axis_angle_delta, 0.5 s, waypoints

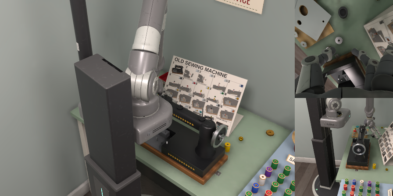R 323 258 107, -2 11 -99, 91 -40 -6, 49, tips 0 -37 176, 30 124 157, 0 35 178, -30 125 157. Base. Camera -625 -882 1321, 50 61 -62, 76 -65 -2

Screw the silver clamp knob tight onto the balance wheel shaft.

position: -2.2 2.6 -5.3; rotation: -0.87 -0.10 -0.47 6.4; gripper: 4.9; thumb: 0.0 0.1 0.0; index: 0.0 0.0 0.0; middle: 0.0 0.0 0.0; ring: 0.0 0.0 0.0
base: 0.0 0.0 0.0
